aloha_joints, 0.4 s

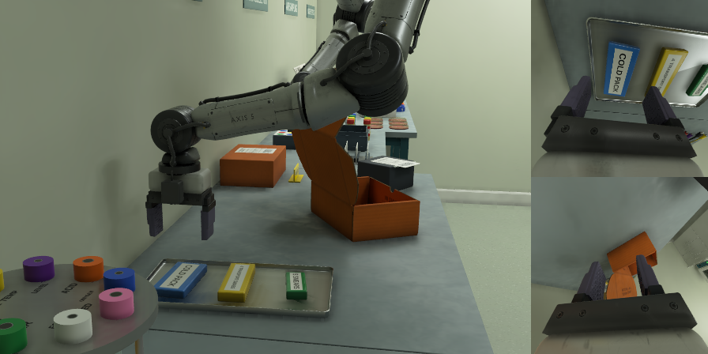R joints -57 42 -9 121 61 -48 -65, 33 -252 132, -4 59 -81, -92 28 25, 50. L joints 28 27 -48 74 39 -78 90, 495 240 99, 0 0 -100, -86 51 0, 82. Torso joints 599. Base. Camera 683 1263 432, -31 -92 -23, -95 32 0
[0.481, 0.480, -0.836, 1.296, 0.686, -1.363, 1.576, 0.87, -0.995, 0.728, -0.155, 2.105, 1.063, -0.830, -1.143, 0.53, 0.599, 0.000, 0.000, 0.000]

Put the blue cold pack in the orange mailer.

[0.499, 0.382, -0.841, 0.982, 0.675, -1.168, 1.441, 0.87, -0.995, 0.728, -0.154, 2.105, 1.063, -0.830, -1.143, 0.53, 0.599, 0.000, 0.000, 0.000]
